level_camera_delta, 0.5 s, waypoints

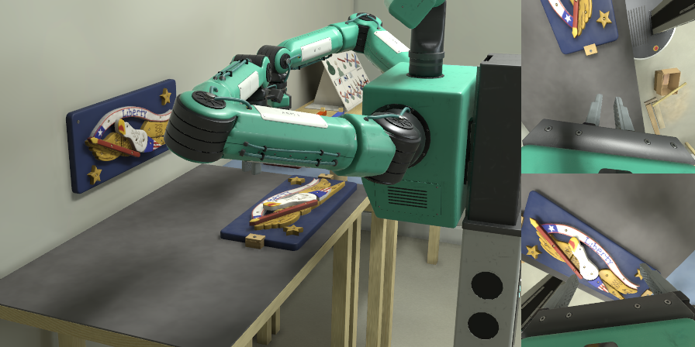R 33 523 1945, 0 100 0, -33 0 94, 110. L -22 485 1554, 0 100 0, 66 0 -75, 21. Base. Camera 715, 0 31 95, 100 0 0

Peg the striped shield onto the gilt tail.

R478492502500509501501 L500500500500500500500 B500500500
